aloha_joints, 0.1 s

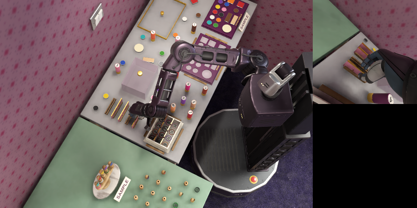R joints 105 11 -126 89 -112 69 -63, 573 -36 49, 1 0 -100, 87 -50 0, 17, tips 12 24 104, 19 54 105, 5 54 105, -8 34 55, -18 33 50. Torso joints 548. Base. Camera 540 567 1801, -3 -35 -94, -100 5 2
[1.825, 0.189, -2.208, 1.554, -1.960, 1.211, -1.101, 0.21, 0.012, 0.024, 0.104, 0.019, 0.054, 0.105, 0.005, 0.054, 0.105, -0.008, 0.034, 0.055, -0.018, 0.033, 0.050, 0.548, 0.000, 0.000, 0.000]

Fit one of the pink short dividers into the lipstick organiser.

[1.803, 0.185, -2.212, 1.542, -1.977, 1.204, -1.092, 0.10, 0.012, 0.028, 0.104, 0.019, 0.050, 0.105, 0.005, 0.049, 0.105, -0.008, 0.034, 0.055, -0.018, 0.033, 0.050, 0.547, 0.000, 0.000, 0.000]
